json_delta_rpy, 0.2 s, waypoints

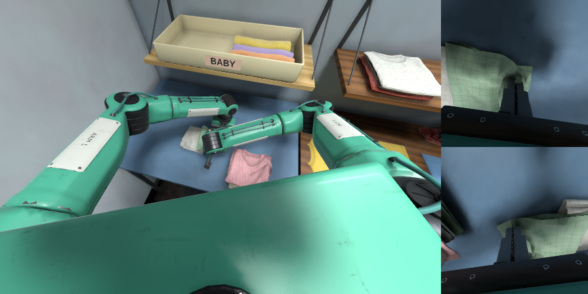R 489 -70 25, 37 -16 -92, 35 94 -2, 3. L 576 -97 22, -1 17 -99, -35 -93 -15, 4. Base. Camera 122 -14 686, 49 -9 -87, -18 -98 0

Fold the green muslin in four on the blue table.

{"right": {"position": {"x": -0.8, "y": -1.3, "z": 0.1}, "grip": 0.16}, "left": {"position": {"x": -1.1, "y": -1.3, "z": -0.1}, "grip": 0.16}}
